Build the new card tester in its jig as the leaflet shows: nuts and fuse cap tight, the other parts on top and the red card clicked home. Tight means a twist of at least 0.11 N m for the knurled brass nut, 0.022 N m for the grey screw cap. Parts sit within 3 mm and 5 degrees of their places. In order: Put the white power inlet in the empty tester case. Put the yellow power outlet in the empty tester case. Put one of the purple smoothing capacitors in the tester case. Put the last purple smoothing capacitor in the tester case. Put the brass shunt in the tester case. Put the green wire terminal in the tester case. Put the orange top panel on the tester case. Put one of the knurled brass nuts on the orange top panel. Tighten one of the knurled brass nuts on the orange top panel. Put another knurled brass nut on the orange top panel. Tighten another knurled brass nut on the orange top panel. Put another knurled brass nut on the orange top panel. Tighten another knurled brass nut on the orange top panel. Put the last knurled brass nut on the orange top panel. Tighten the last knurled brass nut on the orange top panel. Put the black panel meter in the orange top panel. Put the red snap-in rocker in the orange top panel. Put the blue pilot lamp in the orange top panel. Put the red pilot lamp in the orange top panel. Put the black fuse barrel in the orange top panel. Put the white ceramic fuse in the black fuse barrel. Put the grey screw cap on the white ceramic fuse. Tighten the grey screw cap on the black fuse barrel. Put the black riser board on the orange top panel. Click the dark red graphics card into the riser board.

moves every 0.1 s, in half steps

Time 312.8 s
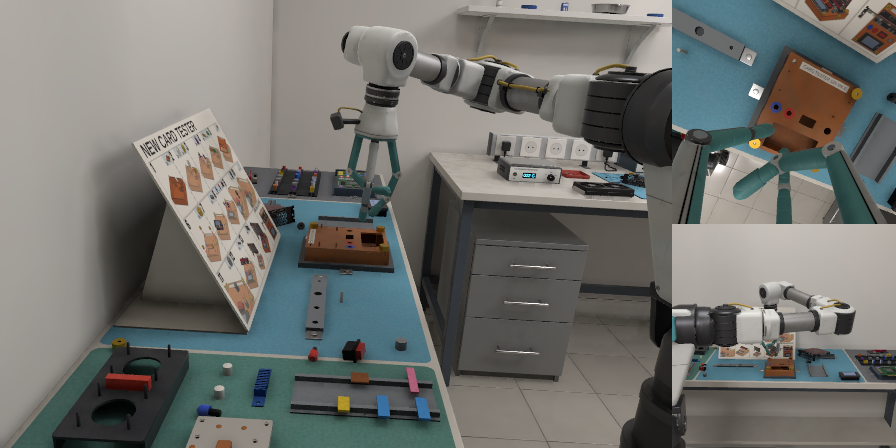C518 R516572500493599507507494600041t500480700i464480640m483510700e584514556

R445498372497622523500e368490449
R445498372495622527500e369488436
R444496374494620529500e370488425
R447496373491620531500e375490415
R447498373488618532500
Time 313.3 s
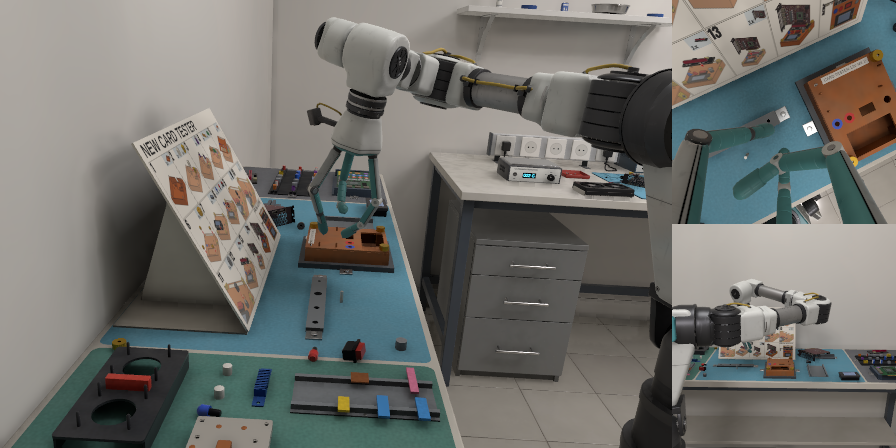C518 R502572471482597516586508550041t500480700i464480640m483510700e554512541

R445498372487618534500
R446500375484618535500
R447500373482616538500e404490382
R446498375479616541500e418470380
R447498373478614543500e428454374
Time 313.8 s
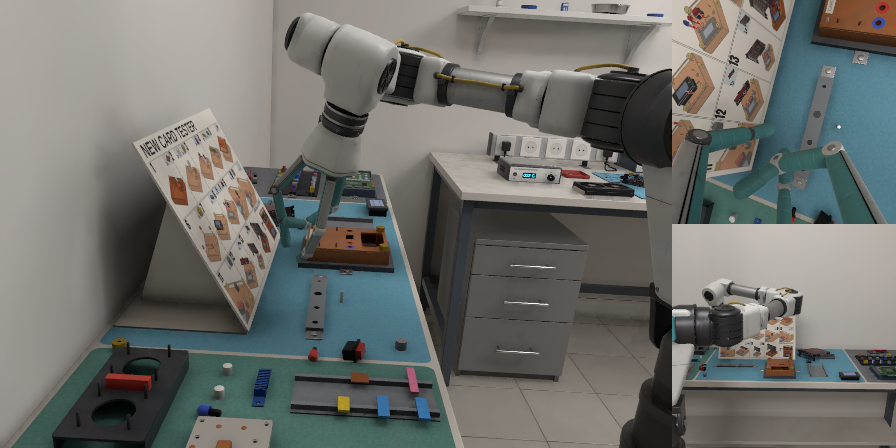C518 R489572445474594524588533466041t500480700i464480640m483510700e530510516

R444498374474614545500e439452371
R446500375473612547500e447462368
R443498376471610548500e454482363
R439498378471606548500
R432498383471600548500
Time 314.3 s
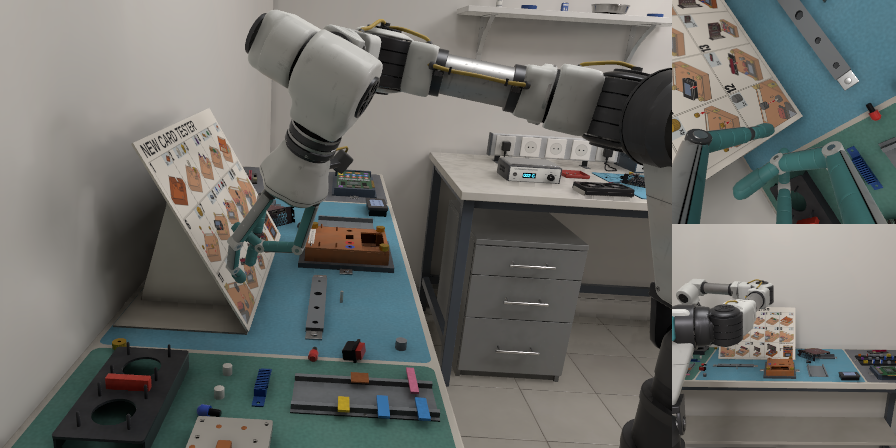C518 R475572419465588531521540411041t500480700i464480640m483510700e518502486

R415500399473584542500
R400502419476566537500
R383510448483544525500
R376520469489526517500
R387536488
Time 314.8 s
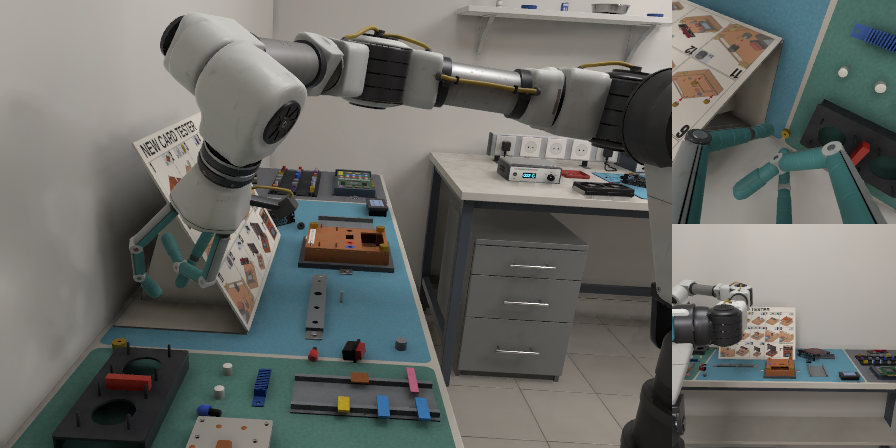C518 R452574405461585535475527407041t500480700i464480640m483510700e515506463

R407550497
R438556502
R465554502
R484542501
R496530500
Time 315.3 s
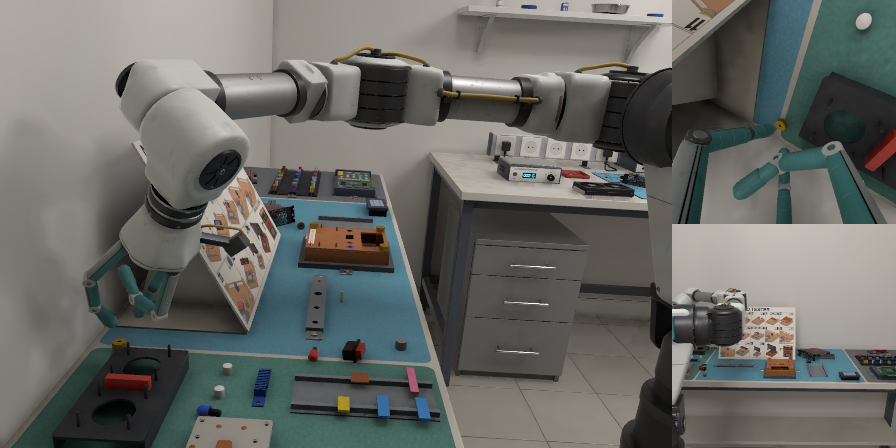C518 R440585405460585535475527407041t500480700i464480640m483510700e515513456

R500516500
hold
hold
hold
R498508504
R491518509
